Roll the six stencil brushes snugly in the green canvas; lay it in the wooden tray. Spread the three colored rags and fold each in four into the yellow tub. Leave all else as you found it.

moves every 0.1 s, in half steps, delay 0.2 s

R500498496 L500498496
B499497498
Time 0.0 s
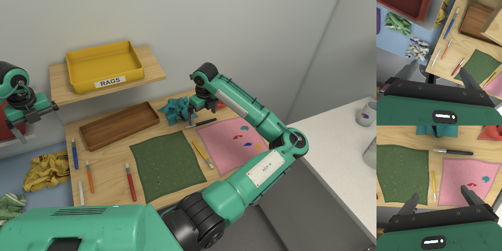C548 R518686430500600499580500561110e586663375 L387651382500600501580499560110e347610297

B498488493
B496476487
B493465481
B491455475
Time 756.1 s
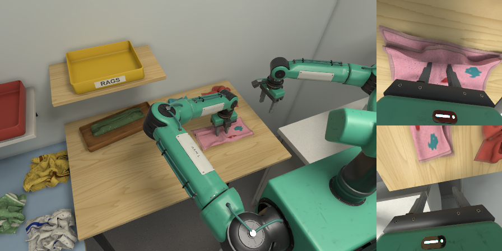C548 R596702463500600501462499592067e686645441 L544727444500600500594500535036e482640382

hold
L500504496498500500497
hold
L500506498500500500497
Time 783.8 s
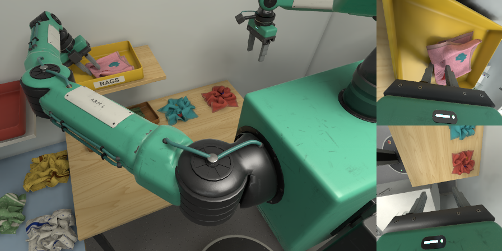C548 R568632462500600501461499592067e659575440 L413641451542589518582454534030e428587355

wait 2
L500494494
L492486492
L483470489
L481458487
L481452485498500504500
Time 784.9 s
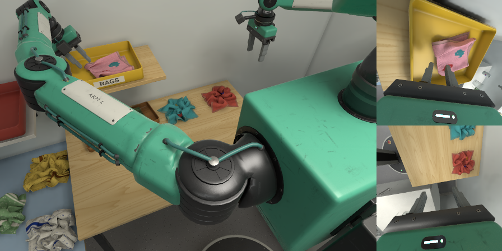C548 R568632462500600501461499592067e659575440 L407630448538591516584459535030e428581355

L497470486496500506500
L500482490
L502492494500500502500
hold
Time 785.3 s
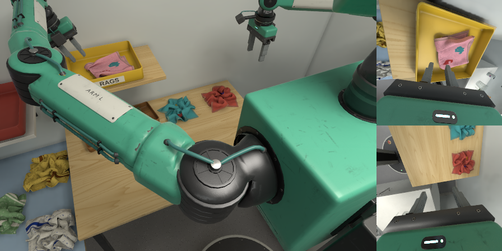C548 R568632462500600501461499592067e659575440 L405623446532594513587465536030e428576353

hold
R502498498500500500492 L506498496500502500512
R496498498 L516494493500508504500
R488498499 L527490489498516508500
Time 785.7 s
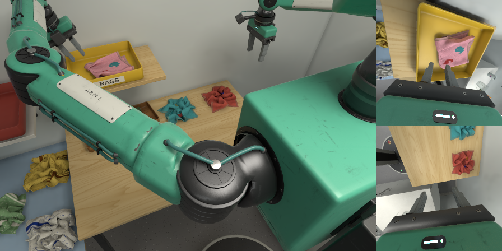C548 R568632462500600501461499592067e659575440 L405622446532594513587466536030e427575353

R480498499500500500492 L541486482498524510500
R474498501 L553484479499530512500
R472498501500500500494 L555484479499532514500
R472498501 L557486481499532514500
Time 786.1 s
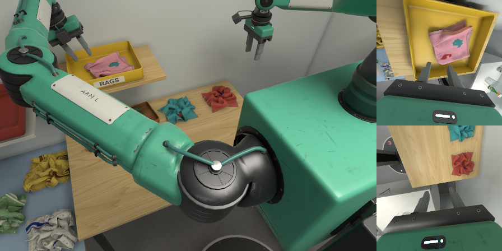C548 R565632462500600500461500592051e657575441 L412621443528596508593471524042e426573350

R474500501 L557486483499532514500e502480496
R474500501 L557488483499532512500e504480500
R474498501 L557490483499532512500
R474498501 L557494483499532514500
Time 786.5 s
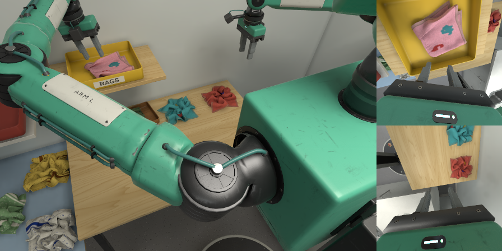C548 R558632463500600500461500592046e650574443 L423618440518598502598482500042e424569345

R472498501 L559494485501532514500
R472498501 L559496487505532512500
R472498501 L559498487507532512500
R474498501e470494503 L557498487509532512500
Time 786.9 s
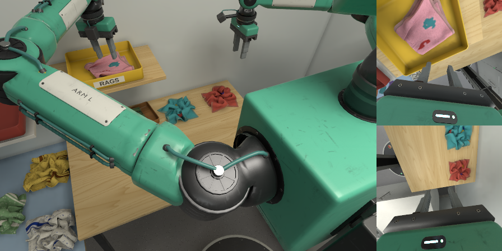C548 R552632464500600500461500592046e644575444 L436617437508600499597492477042e424566344

R474500501 L559500487511532511500
R474498501 L561500487511532511500e502490500
R474498501 L562502489508532510500e504492504
R474498501 L562502491508532510500e506494510
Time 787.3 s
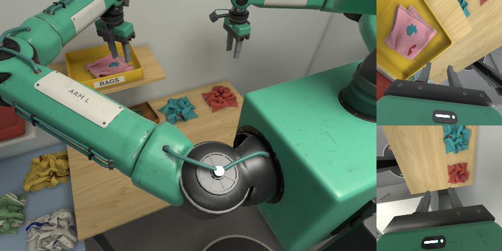C548 R546632465500600500461500592046e638573445 L448618434499600505589504454042e423564341

R472500501 L562504491509532512500
R472498501 L562504491511532511500
R472498501 L564506491511532511500
R474498501 L562508491508530510500
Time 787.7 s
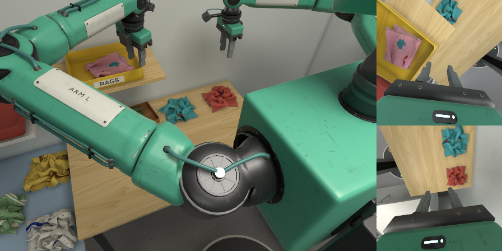C548 R539632465500600500461500592046e631574446 L461619433492599513574515434042e424562341

R474498501 L564508493508532510500
R474498501 L564510495511532511500e513494521
R476498501 L560510495511530511500e513490519
R478498499 L556510495508526510500
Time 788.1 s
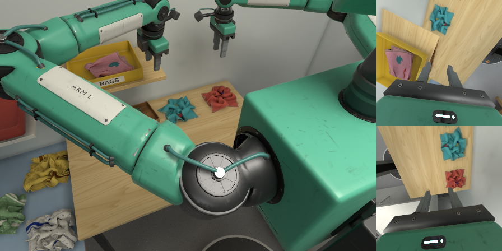C548 R533632466500600500461500592046e625574446 L474621432489597523555525420042e425562344

R484498499 L544508496506520508500
R488498501 L532506496504516504500
R494498500 L516502497502508502500
hold
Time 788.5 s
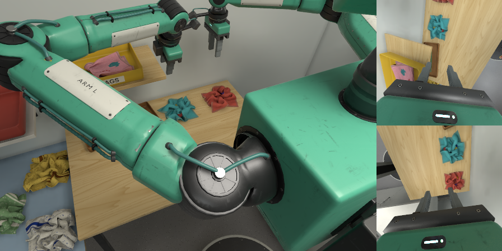C548 R528632467500600500461500592046e620574446 L485623431487594531538534414042e427561347

hold
hold
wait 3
R504498498 L502500500
hold
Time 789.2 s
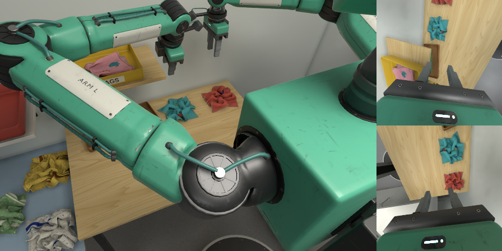C548 R528632467500600500461500592046e619574446 L486623431487594532536534413042e428561348

hold
L502498498
hold
R502500496
R502506498e494508500 L502506498e502510504
R502514498e494518500 L502514498e502520504
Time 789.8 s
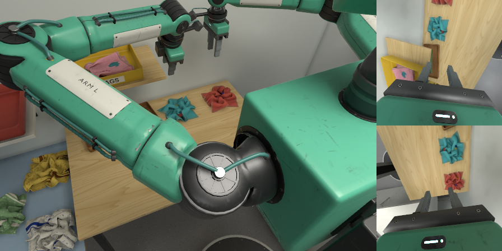C548 R528632467500600500461500592046e619574446 L486624431487594531536534413042e428561348

R502522498e494528500 L502522498e502528504
R502530498e494534500 L502530498e502534504
R502538498e494542500 L502538498e502542504
R502544498e496548500 L502546498e502548504
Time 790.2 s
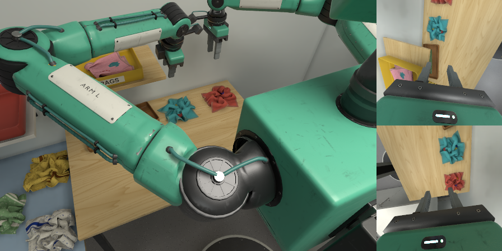C548 R528635467500600500461500592046e619577446 L486627431487594531536534413042e428564348

R502550498e496554500 L502552498e500552506
R502546498e496548500 L502544498e500546506
R502536498e496540500 L502534498e502538504
R504538498e496542500 L502536498e502542504
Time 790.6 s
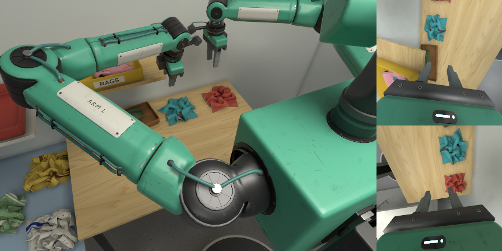C548 R528645467500600500461500592046e619587446 L486637431487594531536534413042e428574348

R504540496e496544500 L502540496e502546504
R502538498e494544500 L502538498e502544504
R502538498e494544500 L502538498e502542504
R502538498e494544500 L502538498e502542504
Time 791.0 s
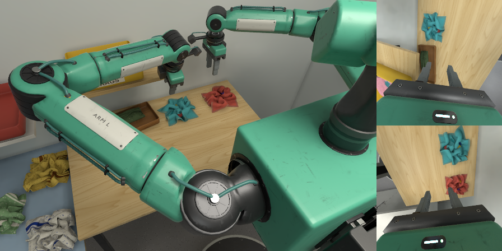C548 R528654467500600500461500592046e619596446 L486646431487594531536534413042e428582348

R502540498e494544500 L502540498e502544504
R502542498e494546500 L502542498e502546504
R502542498e494546500 L502540498e502548504
R502540498e496546500 L502540498e502546504
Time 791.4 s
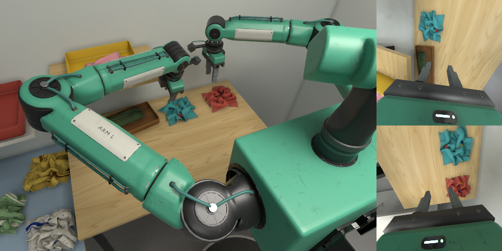C548 R528663467500600500461500592046e619605446 L486655431487594531536534413042e428591348

R502540498e496548500 L502542498e502546504
R502542498e496548500 L502544498e502548504
R502544498e494548500 L502542498e502548504
R502542498e494548500 L502542498e502548504
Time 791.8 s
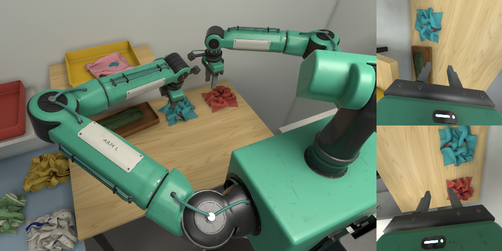C548 R528673467500600500461500592046e619614446 L486664431487594531536534413042e428601348

R502540498e496548500 L502540498e502546504
R502542498e496548500 L502544498e502548504
R502544498e496548500 L502544498e502548504
R502544498e494548500 L502544498e502548504
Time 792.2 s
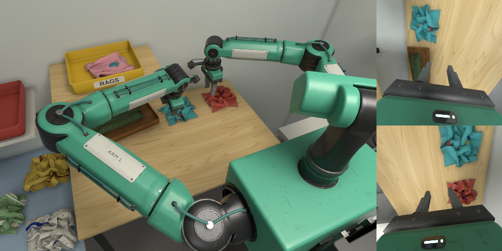C548 R528682467500600500461500592046e619624446 L486674431487594531536534413042e428611348

R502544498e494548500 L502542498e502548504
R502542498e496548500 L502542498e502548504
R502542498e496548500 L502542498e502548504
R502540498e496548500 L502540498e502546504
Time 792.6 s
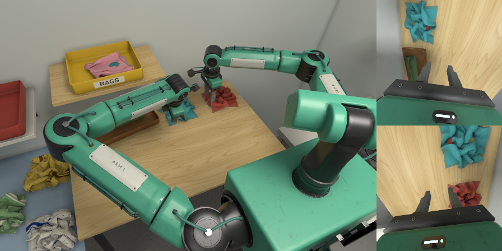C548 R528692467500600500461500592046e619634446 L486684431487594531536534413042e428620348

R502536498e496544500 L502534500e502542504
R502528498e496538500 L502528500e502538502
R502518498e494526500 L502520498e502528502
R502510498 L502510496
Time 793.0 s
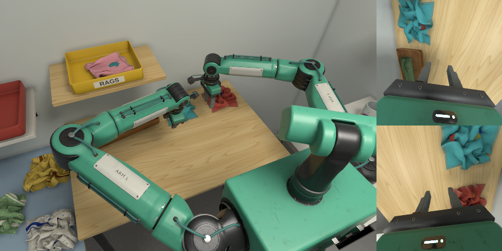C548 R528701467500600500461500592046e619643446 L486693431487594531536534413042e428630348

hold
R502500498
hold
hold
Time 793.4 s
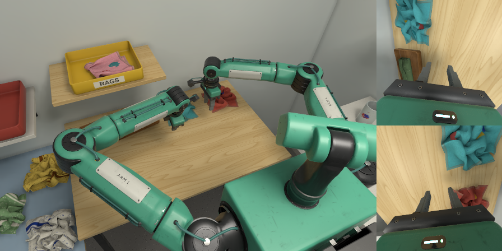C548 R528704467500600500461500592046e619646446 L486696431487594532536534413042e428633348

hold
R492502504 L502510510502500502500
R480506509 L503524524504500502500
R471512515498502500500 L502534538506500502500
R467518518 L500540548510500504500
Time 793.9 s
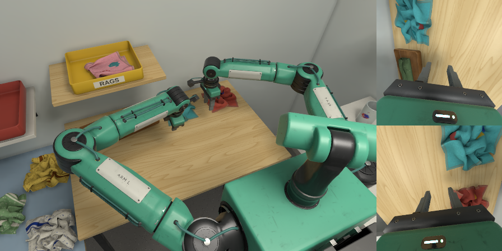C548 R527704467500600500461500592046e618647446 L486697432487594532536535413042e428633349

R467520518 L499540552510500505500
R469522518 L497536554510500504500
R473524515 L493532554510500504500
R477528515 L491530553508500504500e520520531
